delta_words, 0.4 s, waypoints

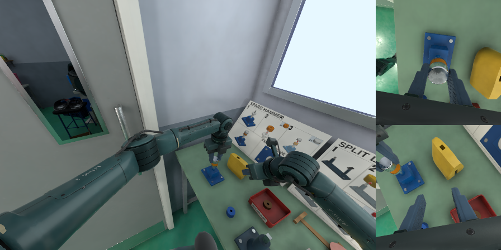R 249 422 307, -5 83 55, 99 -1 11, 46. L 129 462 405, 0 100 1, 94 0 33, 32. Base. Camera 589, 0 55 83, 100 0 0

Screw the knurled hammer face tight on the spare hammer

R right 0 L right 1 near 2 cw 5 close 10 B500500500
